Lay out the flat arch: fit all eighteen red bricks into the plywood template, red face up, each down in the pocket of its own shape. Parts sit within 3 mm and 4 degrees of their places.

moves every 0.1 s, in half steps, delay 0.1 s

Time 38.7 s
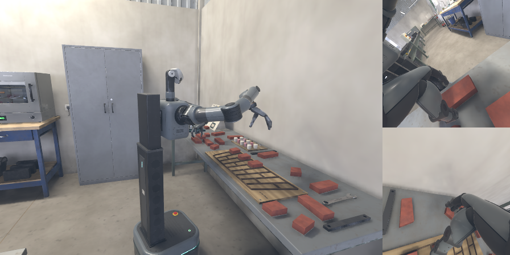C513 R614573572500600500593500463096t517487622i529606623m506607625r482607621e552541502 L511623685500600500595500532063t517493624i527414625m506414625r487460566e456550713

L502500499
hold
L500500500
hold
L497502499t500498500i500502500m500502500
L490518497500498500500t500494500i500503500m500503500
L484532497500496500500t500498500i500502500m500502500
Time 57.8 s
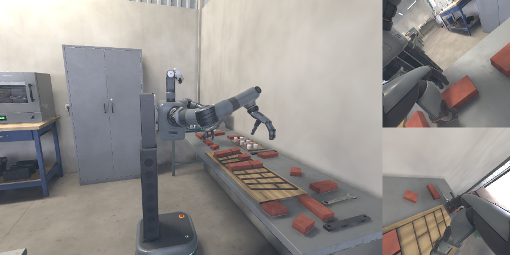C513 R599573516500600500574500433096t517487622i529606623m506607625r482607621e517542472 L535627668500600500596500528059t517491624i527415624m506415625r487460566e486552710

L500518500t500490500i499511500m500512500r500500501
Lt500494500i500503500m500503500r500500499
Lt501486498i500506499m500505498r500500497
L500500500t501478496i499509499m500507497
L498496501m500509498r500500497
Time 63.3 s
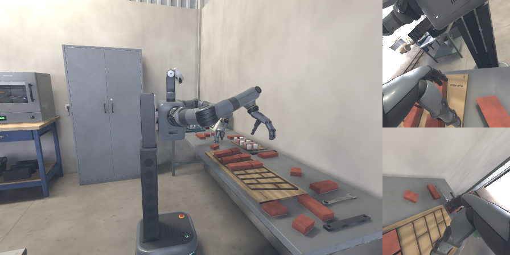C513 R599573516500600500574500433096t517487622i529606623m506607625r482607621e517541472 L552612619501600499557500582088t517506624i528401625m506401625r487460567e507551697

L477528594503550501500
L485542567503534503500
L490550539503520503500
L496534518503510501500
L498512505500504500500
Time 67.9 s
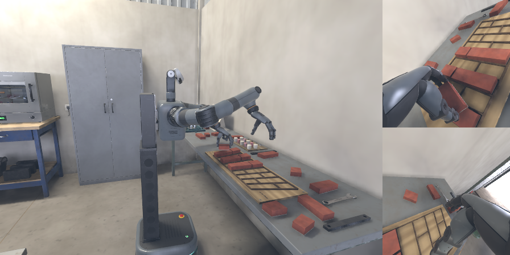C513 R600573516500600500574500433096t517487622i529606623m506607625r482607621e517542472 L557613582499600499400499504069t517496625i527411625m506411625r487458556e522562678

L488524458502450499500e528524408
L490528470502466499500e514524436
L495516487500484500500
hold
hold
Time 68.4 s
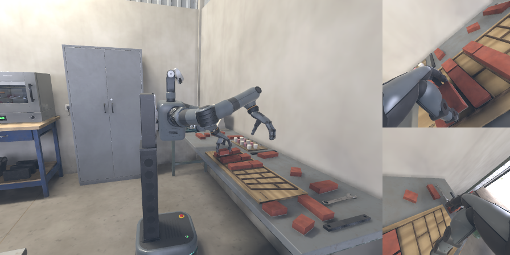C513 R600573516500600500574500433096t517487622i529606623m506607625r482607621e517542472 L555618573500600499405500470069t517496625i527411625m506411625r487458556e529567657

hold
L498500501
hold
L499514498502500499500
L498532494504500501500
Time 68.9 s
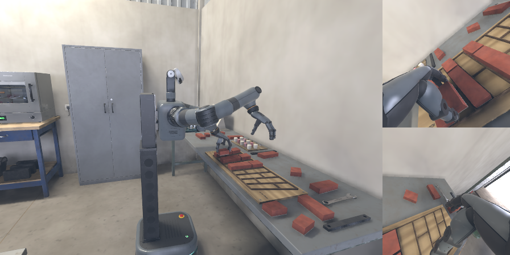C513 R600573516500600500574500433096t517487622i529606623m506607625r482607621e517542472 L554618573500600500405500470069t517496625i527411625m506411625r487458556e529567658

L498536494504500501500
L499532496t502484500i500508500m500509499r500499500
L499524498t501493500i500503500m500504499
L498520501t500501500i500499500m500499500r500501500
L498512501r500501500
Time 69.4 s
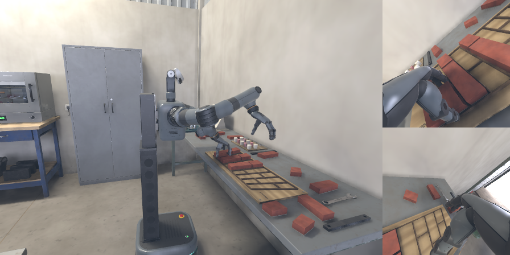C513 R600573516500600500574500433096t517487622i529606623m506607625r482607621e517542472 L554627572500600502405500470070t517497624i527410625m506411624r486457556e529570655

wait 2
Lm500501500
Li500501500
Lt500498500
hold
L500502500
Li500502500m500502500
hold
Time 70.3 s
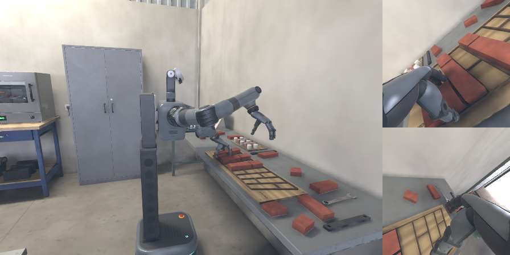C513 R599573516500600500574500433096t517487622i529606623m506607625r482607621e517542472 L554628572500600502405500470072t517498624i528409625m506409625r487458556e528571655

Lt500498500
hold
L498492501t500497501
L498466501i500502501
L501442510499496498500t500497500i500502500m500503500r500501510e504476511
L503434535499488498500t501489500i500506500m500506499r500501508e506444530
L505442564500482500500t501482499i499509500m500509499r500500503e502418550
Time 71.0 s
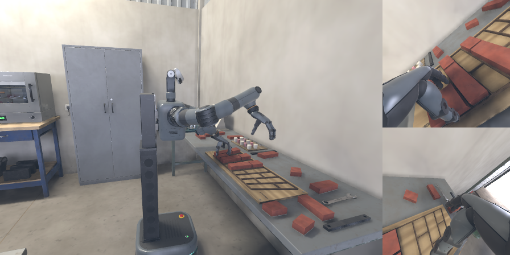C513 R600573516500600500574500433096t517487622i529606623m506607625r482607621e517542472 L554622573500600502405501469069t517496625i527411625m506411625r487459558e529568656

L505460589500474500500t500506499i500498500m500501500r500500499e492410564
Re500502500 L507478607500468500500t499506499i500498500r500500503e482410570
L510490617500466500500t499508499e469434576
L510496621501464502500m500498500r500500504e460466581
L508500622501464502500e453486579
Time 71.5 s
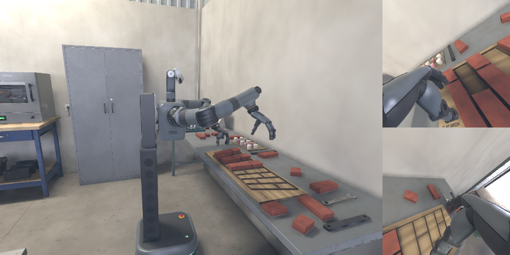C513 R599573516500600500574500433096t517487622i529606623m506607625r482607621e517542472 L556612597501600501415501447064t517494624i527413625m506414624r487460565e525547673

L508502622501464502500
L510502621502464499500
L511500619502464499500
L508500618502464499500e441488556
L509500619500464500500e440484548
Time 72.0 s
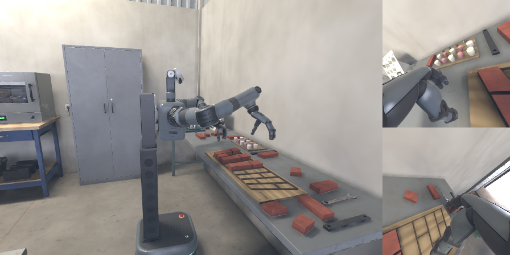C513 R599573516500600500574500433096t517487622i529606623m506607625r482607621e517542472 L559612630500600500438501422063t517493624i527413625m506413624r487459567e511545694

L509498619500466500500
L509500619500466500500
L509502619503464501500
L511500619502464499500
L511498619500464500500e458490519
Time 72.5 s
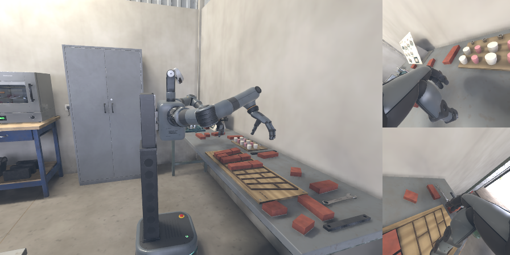C513 R599573516500600500574500433096t517487622i529606623m506607625r482607621e517541472 L561612663500600500467500406063t517493624i527413625m506413624r487459567e494543706

L509498619500466500500e461486515
L509498619502466499500e472490510
L509500619502464499500
L511500619500464500500
L510500621500464500500
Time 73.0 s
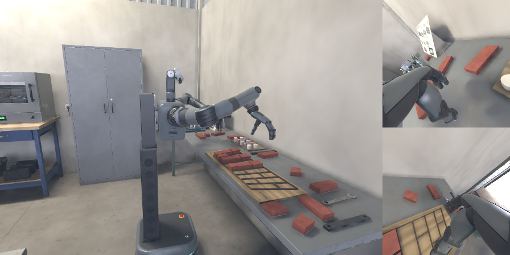C513 R599573516500600500574500433096t517487622i529606623m506607625r482607621e517542472 L564612696500600500500500400063t517493624i527413625m506413624r487459567e485541710

L509500619500466500500
L510500617502466499500
L509504613502466499500e519506494
L510508609502468499500
L510518598502472499500
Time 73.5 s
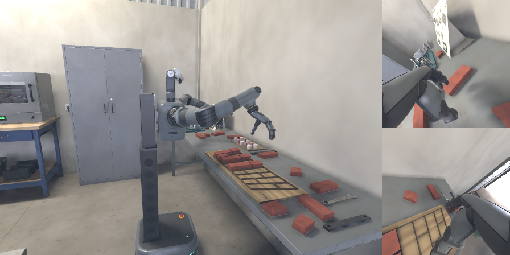C513 R599573516500600500574500433096t517487622i529606623m506607625r482607621e517542472 L566613728499600500533500406063t517493624i527413625m506413624r487459567e486543709

L508532580502476499500
L505544553501484497500
L503546528502492499500
L501526510502498499500
hold
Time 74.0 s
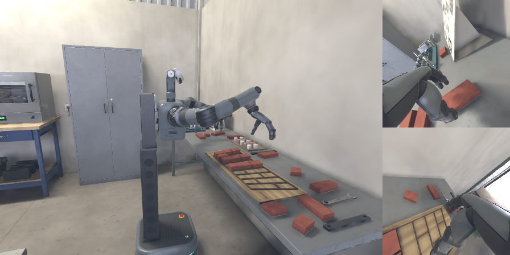C513 R600573516500600500574500433096t517487622i529606623m506607625r482607621e517542472 L568621747499600500550500413063t517493624i527413625m506413624r487459567e494550706

hold
hold
L497518499t500498500i500502499m500502500
L496536499t500496500i500499500
L496540499t501488500i500503500m500506500r500500498
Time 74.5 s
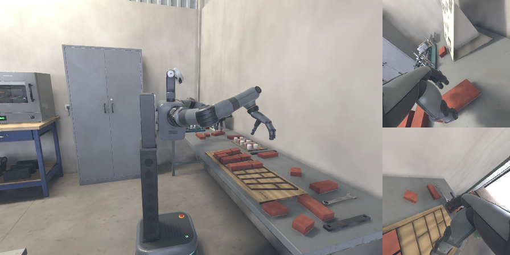C513 R599573516500600500574500433096t517487622i529606623m506607625r482607621e517542472 L568624747500600501550501413063t517493624i527414625m506413624r487459567e494551706

L497532499t500496500i500504500m500504500r500501500
L499518498t500496500i499510500m500509500
Lt500497500i499511500m500505500r500500501
Lt500497500i500505500m500499500
Lt500499500i500501500m500501500
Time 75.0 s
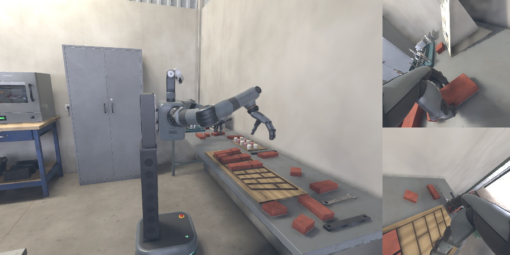C513 R599573516500600500574500433096t517487622i529606623m506607625r482607621e517542472 L567631747500600501550501413048t517486624i526421625m506421625r487460567e494554706

L500494500t501489499i500504499m500505499r500500498
L500470500t501481497i499510499m500511498r500500497
L501444497499504498500t501477495i499512498m500512497
L511426482499516498500r500500497
L521422461500532500500t502476495i499514498m500513497r500500497
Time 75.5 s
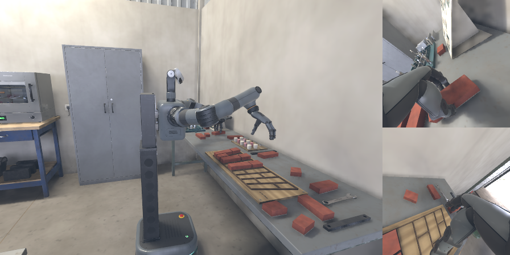C513 R600573517500600500574500433096t517487622i529606623m506607625r482607621e517542472 L567625747500600500549500413045t517484624i526423625m506422625r487460564e493551707

L536438437500550500500
L547462421500562500500r500500497
L553482414500568500500e494484502
L551490415500570500500e498488501
L551496413498570501500r500499497e497490499
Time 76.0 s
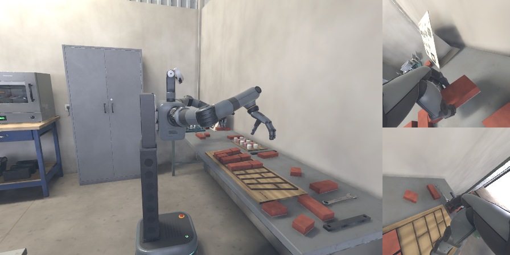C513 R600573516500600500574500433096t517487622i529606623m506607625r482607621e517541472 L578612730500600500504500400044t516484624i526423625m506422625r487460560e488545709

L549498414497570499500
L551496415499570498500
L551496415499570498500
L551498415500570500500r500499499
L551498415500570500500e520500491
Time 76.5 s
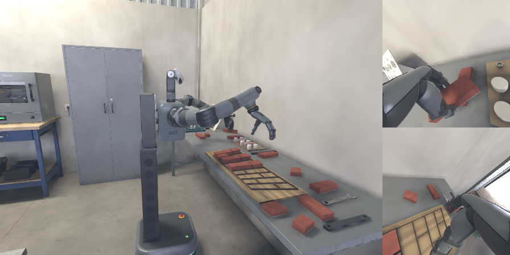C513 R600573516500600500574500433096t517487622i529606623m506607625r482607621e517542472 L592612707500600500441500419044t516484624i526423625m506422625r487459557e489544708

L551498415499568498500e524502490
L550496417497566499500e527504487
L543498428497558499500e528502484
L535498442499548498500
L526496459499534498500
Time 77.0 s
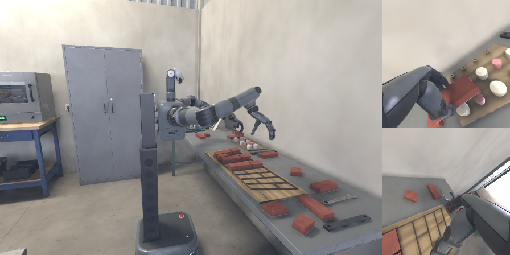C513 R600573516500600500574500433096t517487622i529606623m506607625r482607621e517542472 L605612685499600500405499469044t516484624i526423625m506422625r486458556e496545705

L518496473497524499500
L508496487
L501496496500502500500
hold
hold
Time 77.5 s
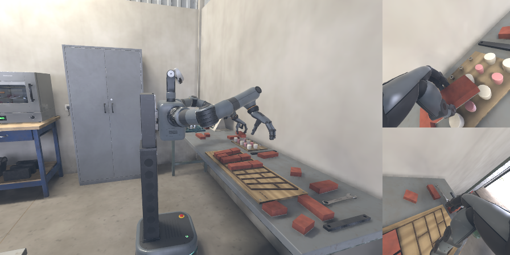C513 R600573516500600500574500433096t517487622i529606623m506607625r482607621e517542472 L609612678499600500401499487044t516484624i526423625m506422625r486458556e500545703

B499500498
B498500491
Lt504475495r500499500 B496500479
L499496496 B494500467
R496500493 B492500457
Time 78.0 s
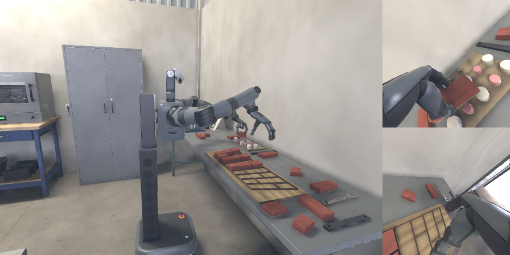C513 R597573513500600500573500431096t517487622i529606623m506607625r482607621e513542470 L611613675499600500401499489044t516484624i526423625m506422625r486458556e502545701

L498494494 B490501448
L499494496 B488501440
L499494496500502500500 B487501435
R497498499 B486501430
R497498499 B484501425
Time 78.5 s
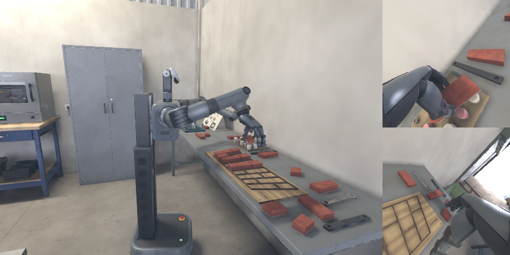C513 R574573484500600500558500418096t517487622i529606623m506607625r482607621e483541459 L620612639499600500401499510044t518484624i526423625m506423625r486457556e519546687

B484501421
B484501420
B484501420
Lt501475494 B484501422
B485501425
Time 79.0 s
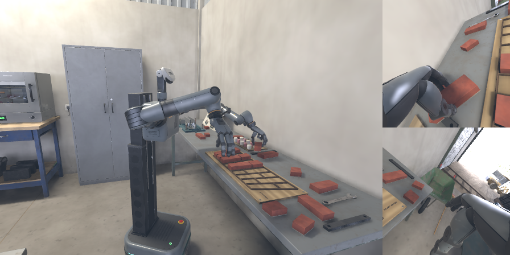C513 R531573451500600500531500405096t517487622i529606623m506607625r482607621e437541454 L620612586499600500408499539044t518484624i526423625m506423625r486457556e537546662

B486501429
B487501436
B488501444
B490501452
L501498504 B492501462
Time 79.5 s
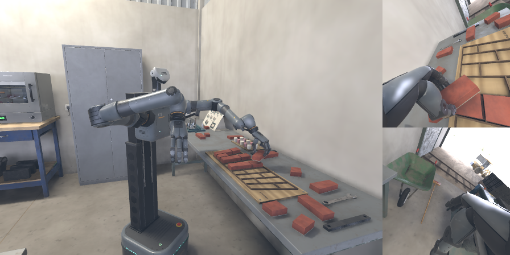C513 R487573434500600500506500400096t517487622i529606623m506607625r482607621e397541461 L607612542499600500421499561044t517484623i526423625m506423625r486457556e547546637

R503500503 B494500471
L501498504 B496500482
R504500501 L502498506
hold
R501498502
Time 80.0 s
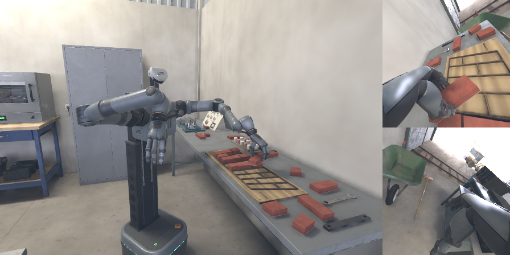C513 R470573431500600500497500400096t517487622i529606623m506607625r482607621e383542466 L600612528499600501427499568044t517484623i526423625m506423625r486457556e548546627

hold
hold
L497494499
hold
hold
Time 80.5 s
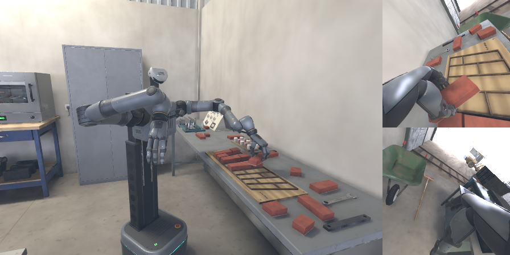C513 R470573431500600500497500400096t517487622i529606623m506607625r482607621e383542465 L600612528499600500427499568044t517484623i526423625m506423625r486457556e548546628

hold
L486496484500514500500t503476495
L471496465500530500500
L457498447499544498500
L449500437499554498500
